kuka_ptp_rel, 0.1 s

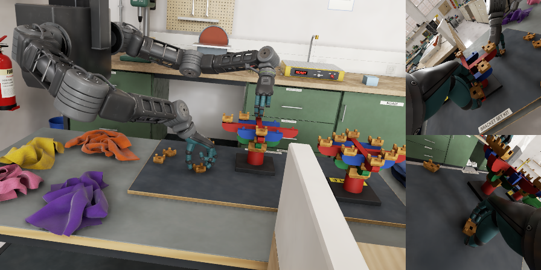R joints 77 37 -103 108 -137 46 -128, 496 -25 37, 0 0 -100, 78 62 0, 49, tips 15 14 125, 24 79 126, 6 78 126, -10 40 66. L joints 66 31 -46 60 89 -87 -65, 654 217 188, 3 1 -100, -10 99 0, 34, tips 15 -20 125, 24 -69 125, 7 -68 126, -10 -42 56. Torso joints 337. Base. Camera 783 -1106 549, -24 91 -34, 96 28 7

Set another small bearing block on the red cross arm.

R: PTP_REL {A1 -0.13, A2 -0.04, A3 -0.04, A4 -0.07, A5 -0.18, A6 -0.07, A7 0.08}
R: GRIP(30.4)
R: SET_thumb({thumb_x 0.0, thumb_y 1.4, thumb_z -0.1})
R: SET_index({index_x 0.0, index_y -2.5, index_z 0.0})
L: PTP_REL {A1 0.91, A2 0.54, A3 -1.41, A4 0.10, A5 1.25, A6 0.34, A7 0.24}
L: GRIP(50.3)
L: SET_thumb({thumb_x -0.2, thumb_y 6.7, thumb_z 0.1})
L: SET_index({index_x 0.0, index_y -8.4, index_z 0.0})
L: SET_middle({middle_x 0.0, middle_y -10.6, middle_z 0.2})
L: SET_ring({ring_x 0.0, ring_y 1.0, ring_z 2.1})
